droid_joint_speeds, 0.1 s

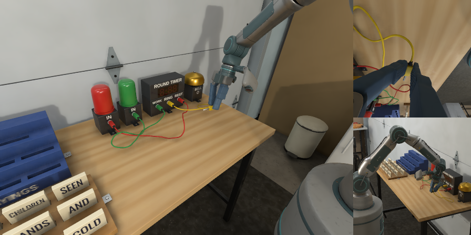R joints -9 35 99 24 56 -105, 543 165 88, -18 31 -94, -98 -18 13, 13. Torso joints 119. Base. Camera -51 550 471, 79 -28 -55, -31 -95 4

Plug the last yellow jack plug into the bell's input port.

[0.14, -0.06, 0.12, 0.26, -0.47, 0.91, 1.00, 0.000, 0.000, 0.000, 0.00]
